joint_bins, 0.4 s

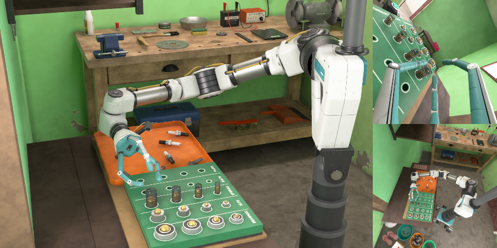R joints 66 20 -64 67 139 -80 -22, 536 141 122, -48 85 -20, 72 51 47, 47, tips 0 -30 200, 25 15 200, -26 15 200. Torso joints 359. Base. Camera 401 1334 825, 3 -91 -41, -100 -3 -1

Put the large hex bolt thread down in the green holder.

157 154 98 175 115 145 193 41 128 134 128 123 125 128 134 125 128 127 128 128 128
